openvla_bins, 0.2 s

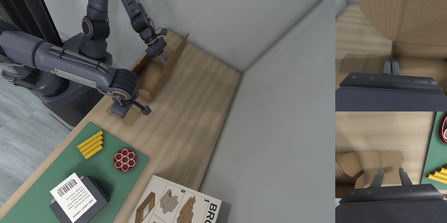R -172 -5 655, -21 32 92, -45 80 -39, 45. L -5 -250 828, 52 67 53, -47 74 -48, 2. Base. Camera 1461, 24 -41 -88

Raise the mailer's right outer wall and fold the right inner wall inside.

124 140 131 129 131 127 103 128 128 128 128 128 128 0 128 128 128
